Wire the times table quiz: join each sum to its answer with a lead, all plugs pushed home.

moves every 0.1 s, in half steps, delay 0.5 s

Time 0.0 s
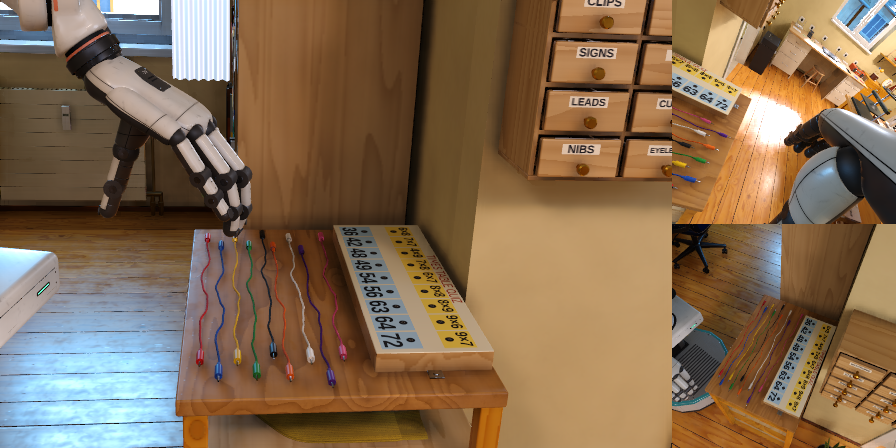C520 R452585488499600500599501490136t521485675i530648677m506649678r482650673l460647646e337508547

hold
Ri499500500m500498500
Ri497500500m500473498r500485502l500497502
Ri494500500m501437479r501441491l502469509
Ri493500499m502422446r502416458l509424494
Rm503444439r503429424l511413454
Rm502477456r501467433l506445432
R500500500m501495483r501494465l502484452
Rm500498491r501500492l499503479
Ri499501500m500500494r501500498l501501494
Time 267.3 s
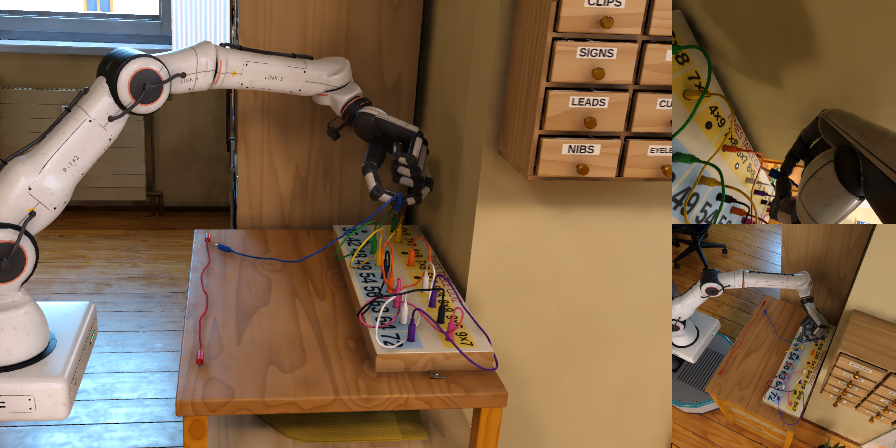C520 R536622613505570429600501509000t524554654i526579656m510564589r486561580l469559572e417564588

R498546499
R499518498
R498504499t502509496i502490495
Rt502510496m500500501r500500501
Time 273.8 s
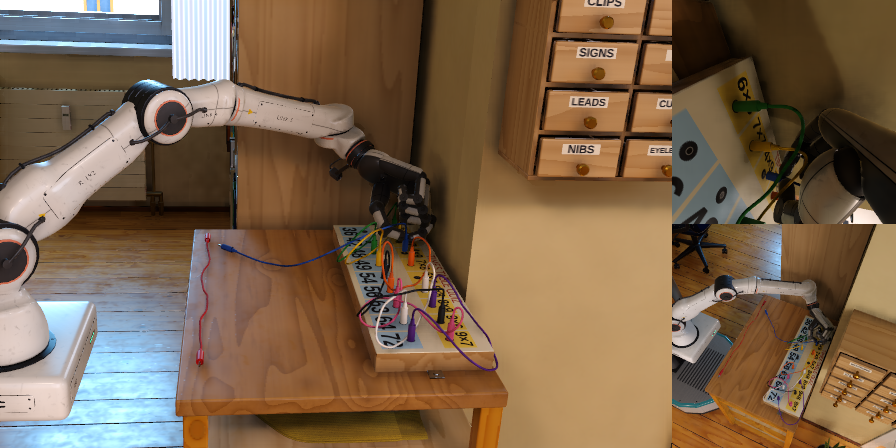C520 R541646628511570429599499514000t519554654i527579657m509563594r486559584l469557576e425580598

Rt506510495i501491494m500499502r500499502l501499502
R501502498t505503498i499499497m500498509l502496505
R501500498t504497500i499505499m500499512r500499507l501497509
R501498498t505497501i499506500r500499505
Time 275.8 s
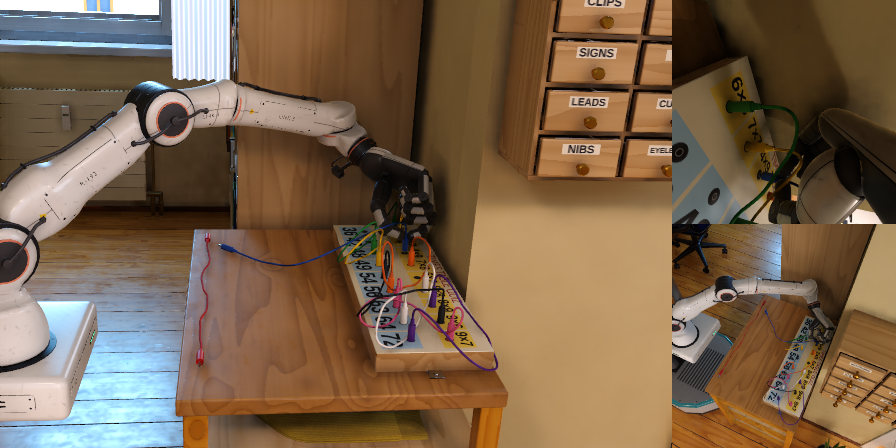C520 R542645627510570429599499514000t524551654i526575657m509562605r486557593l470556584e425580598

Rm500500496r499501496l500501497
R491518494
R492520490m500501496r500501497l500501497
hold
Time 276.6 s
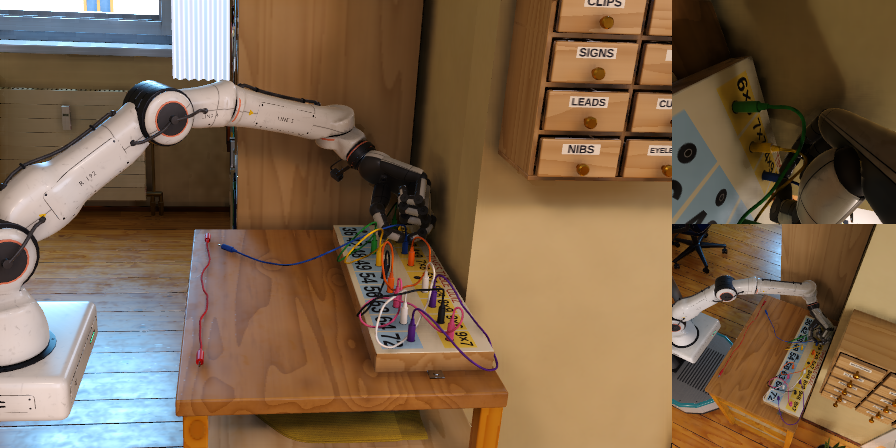C520 R541647628511570429599499514000t523552654i526576657m509561593r486558583l470558575e425580598

R491522494
R490522491
hold
R494520492
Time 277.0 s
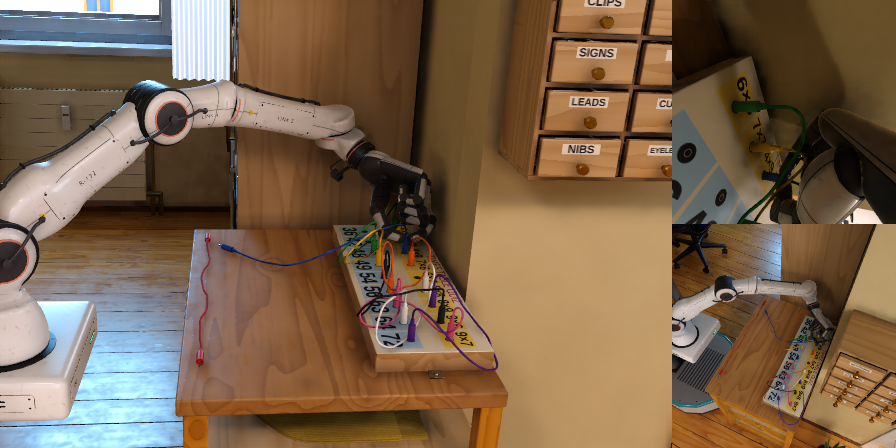C520 R541647628511570430599499514000t523552654i526576657m509563590r486559580l469559573e425580598

R497510495
R501500498
R501498498
hold
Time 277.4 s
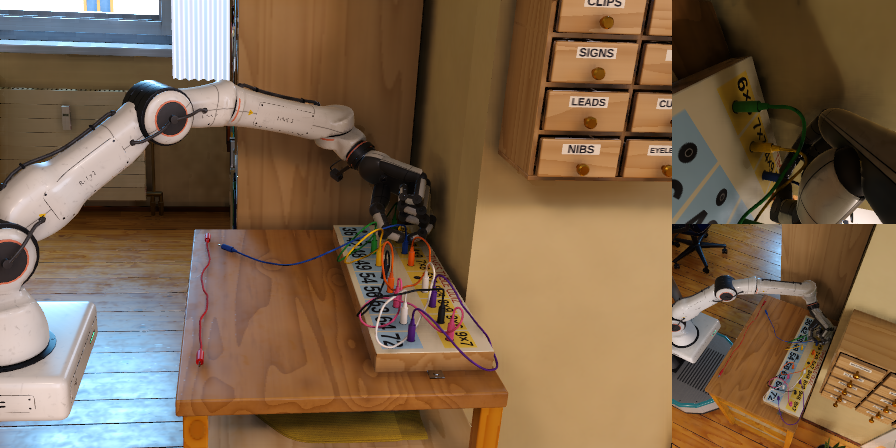C520 R541647628511570430599498514000t523553654i526577657m509564589r485560580l469560573e424580598

hold
R501500498t503513494i503487493m500499502r500501501l501499501
R503502497502500501500t502506496i501496496m500497505r500499505l502497503
R501502496t501499499i499505499m500498513r500497512l501497509
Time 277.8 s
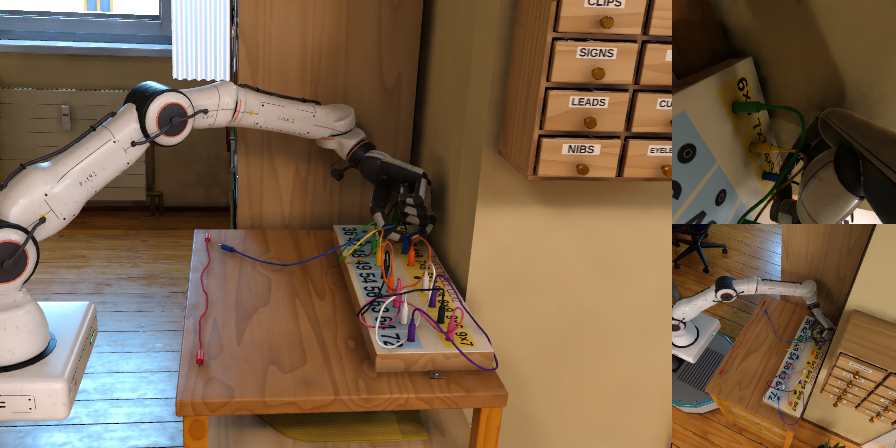C520 R541646628510570429599500514000t523553655i526576657m509564589r485560580l469560573e425581598

R500498500t500497499i498508499m499501511r500499508l501497510
R497484510t501497500i498509500r500499504
R495466519t501497500i499505500m500500503r500500503
R495438526502498501500i499505501m500500503r500500503l500500502
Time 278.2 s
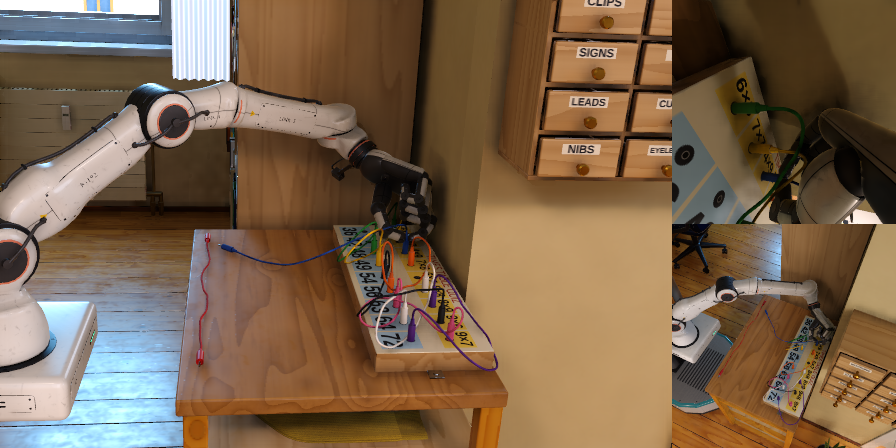C520 R542646628510570429599500514000t524552655i528576658m509563590r485560580l469559573e425581599

R494420523506496502500t500500501i499505501r500500503
R478410513510492501500t500501500i499505501m500500502r500499502
R460412504514488502500t500501500i499504501m500499502
R447438499518488503500i500500501
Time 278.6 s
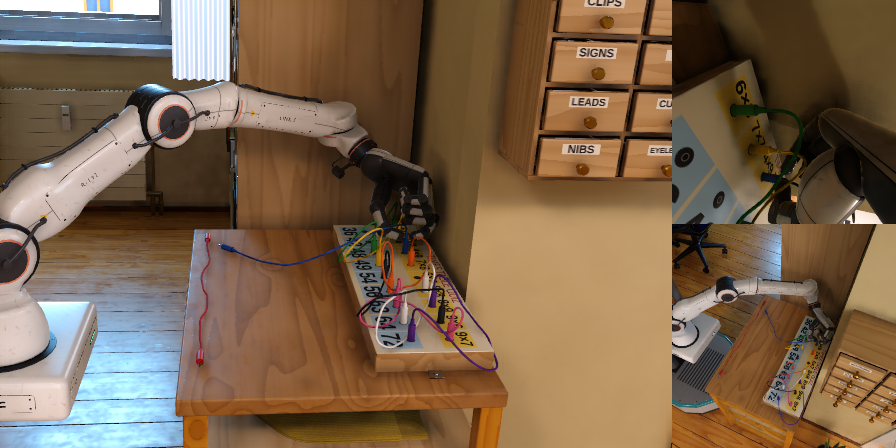C520 R541645629510570430599500514002t524549654i526582656m509563602r486558590l470556583e425581599

R443474498517488505500i500498500
R442494499515488504500
R440494501515488504500i500498499
R430494498523482508500
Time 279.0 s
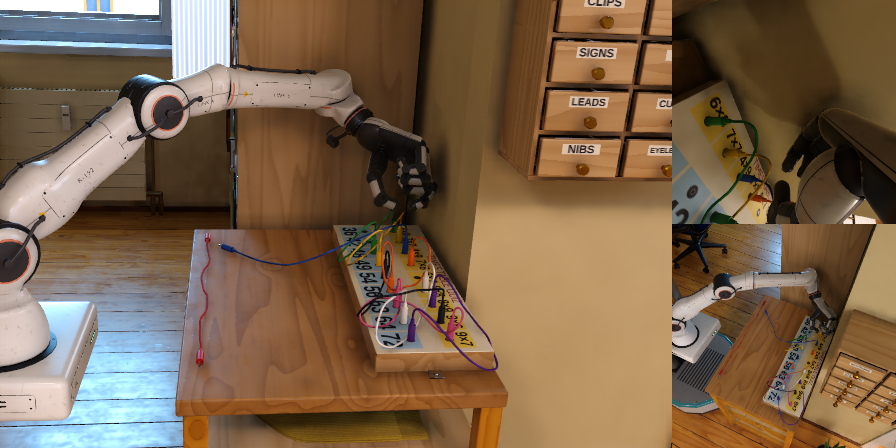C520 R537627634513575435598500520005t525549654i525587657m509562605r486557594l469556585e419572596

R418496497530476512500
R418494497531474514500i500499500
R433494497528478513500
R445498496523480514500
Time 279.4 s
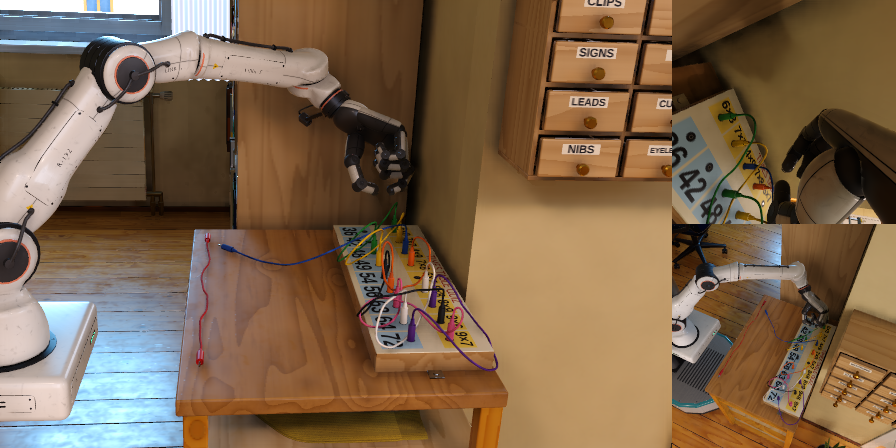C520 R526624634517581444596500529004t525549654i525586657m509562606r486557594l469556585e410560588

R449498497523480514500
R451496498521482514500
R451496498521482516500
R451498498520482518500
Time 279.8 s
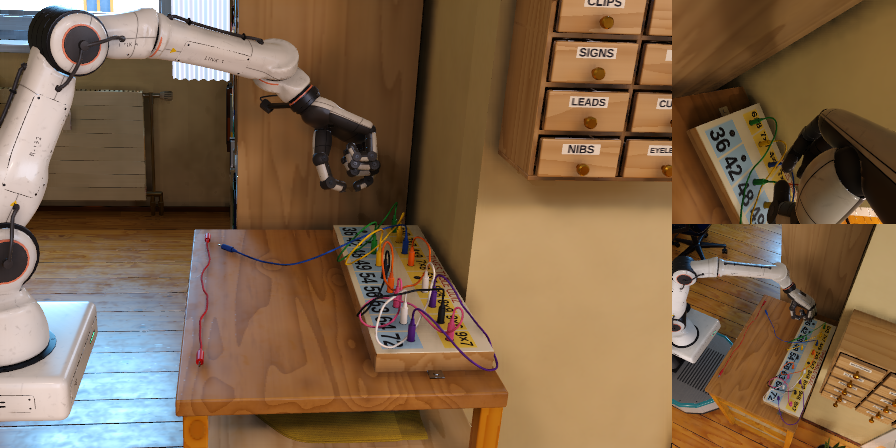C520 R510624635518591464589500546003t525549654i525585657m509562606r486557594l469556585e395547574

R453498496519482515500
R451498498519482515500
R449500499517482515500
R451502500514484516500
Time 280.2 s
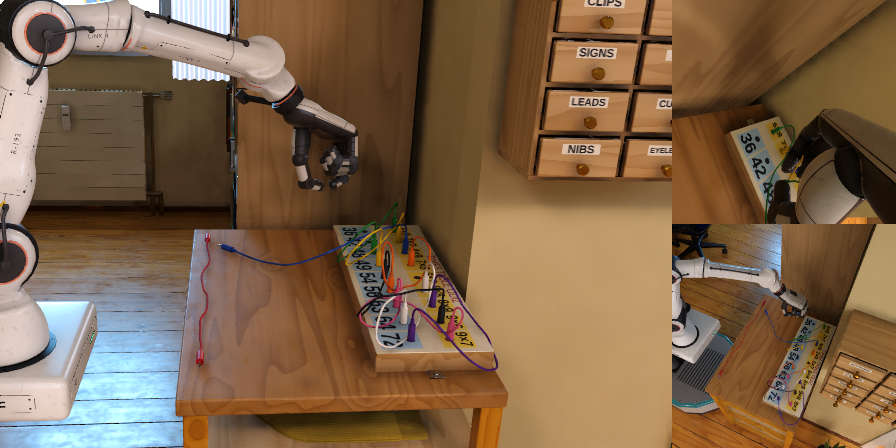C520 R498625636514597480581500558003t525549654i525585657m509562606r486557594l469556585e386542564

R451502500514484516500
R442510501514482516500
R423530503516480519500
R414552505515482521500
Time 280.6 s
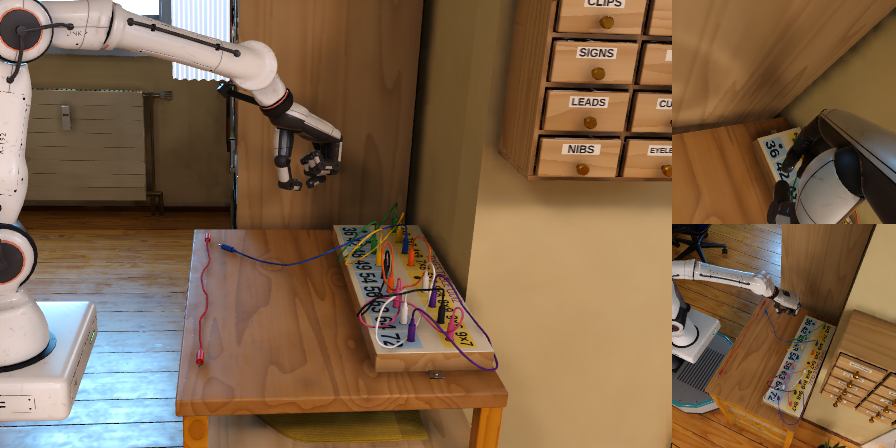C520 R487625637505600495572500569003t525549654i525585657m509562606r486557594l469556585e380540558

R416572505513484520500
R433582505509488515500
R454584502504494507500
R469576500
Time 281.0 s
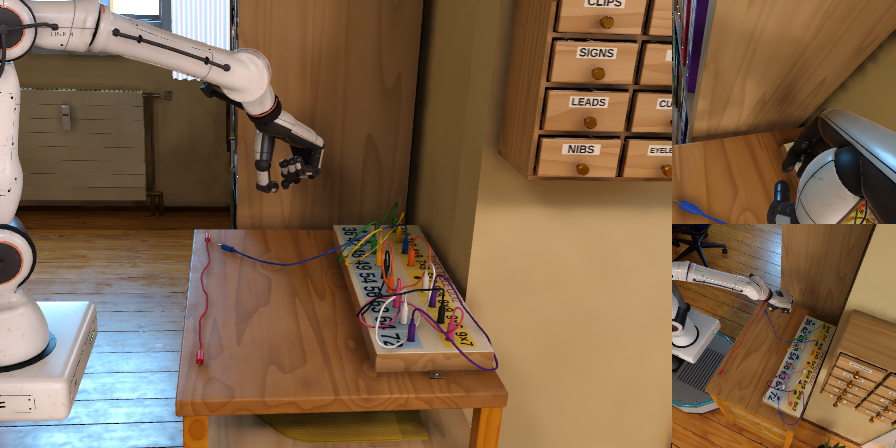C520 R474628638494600504563500578003t525549654i525585657m509562606r486557594l469556585e375539555

R480562499
R490540499
R496516499
hold
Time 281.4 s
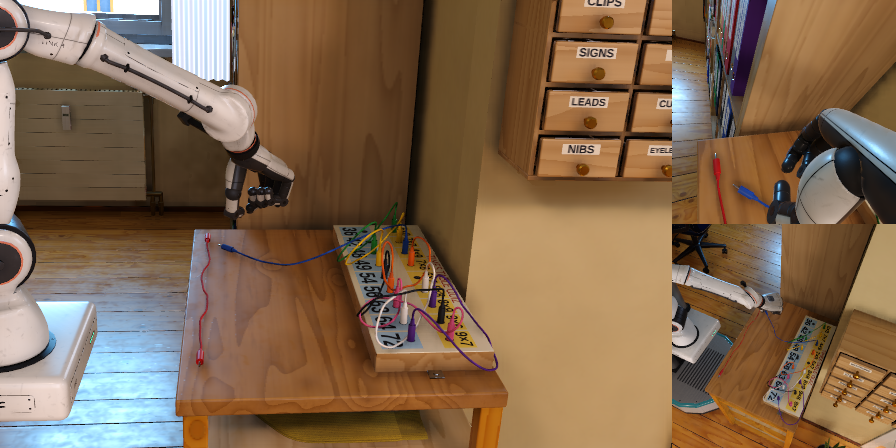C520 R456646639482598511555501584003t525549654i525585657m509562606r486557594l469556585e374539554

hold
hold
R496500501500502500500
R492502506500504500500
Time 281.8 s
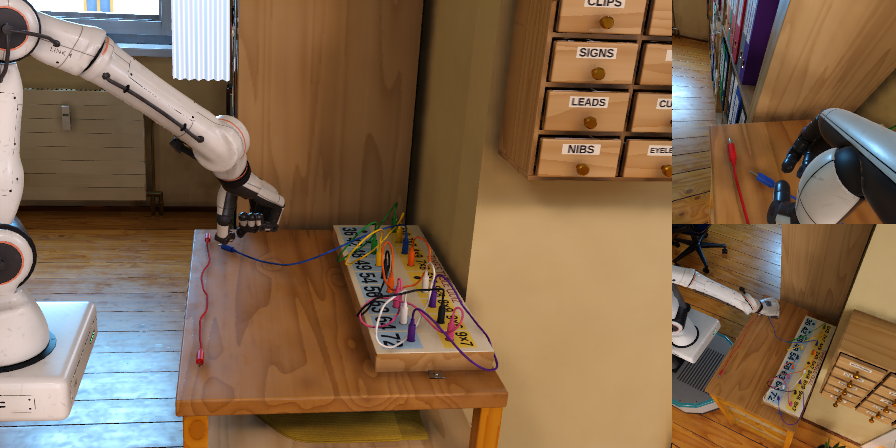C520 R453656639482598511554501584003t525549654i525585657m509562606r486557594l469556585e376539556

R490510508500506500500
R490516508501506498500
R492520506501506498500
R495522503
R496520499
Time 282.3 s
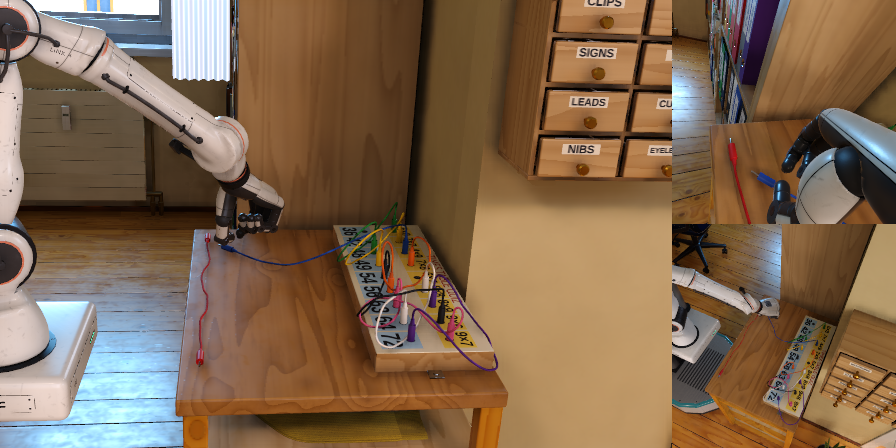C520 R453656640482598511555501583003t525549654i525585657m509562606r486557594l469556585e376539556

R499514498
R501510498
R501508498t500502500i500498500
Rt500504500i501495500
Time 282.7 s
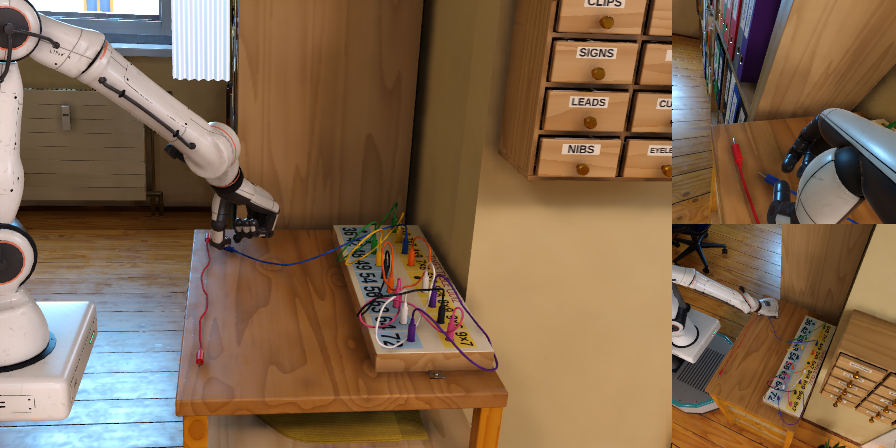C520 R451660641483598512559501581003t525549654i525585657m509562606r486557594l469556585e376539556

hold
Rt500503500i501495500
Rt500499500i500499500
Rt500503498i500496498m500500497r500501498l501500498
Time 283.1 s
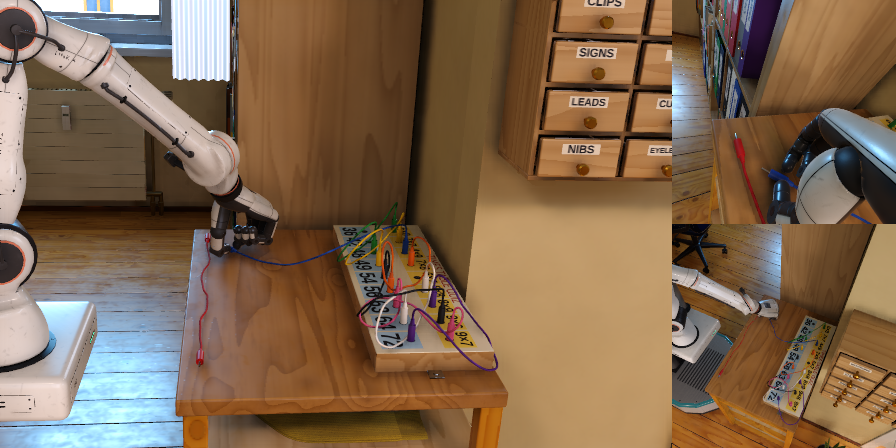C520 R451663642483598512559501581003t525549654i525585657m509562606r486557594l469556585e378540557

Rt501507496i501493495m500499495r500500496l501501496
Rt501509496i501491495r500500496
Rt501509496i502491496m500500495r500500496l501501496
Rm500500495r500500496l501501497
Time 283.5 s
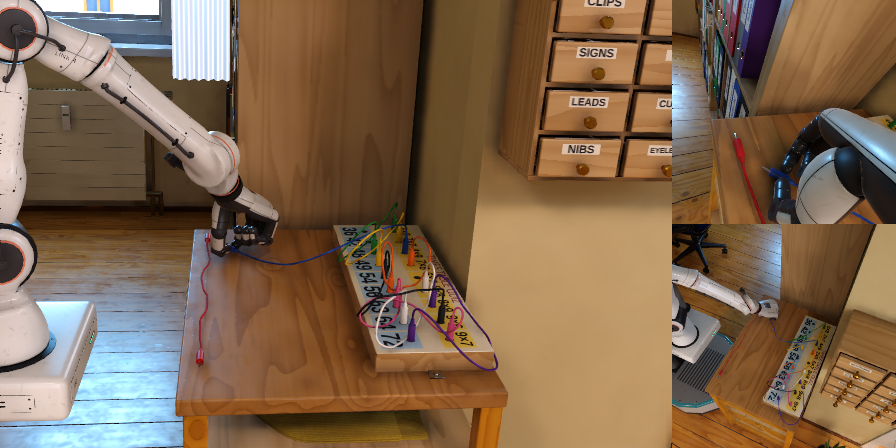C520 R451663642483598512559500581000t525552655i526581657m509562606r486557594l469556585e378540558

Rr500501496l501501497
Rt501506498i501495498m500500496r500501496l500501497
Rt501503499i500497499m500500496r500501496l500501497
R498496499m500500496r500501496l500501497
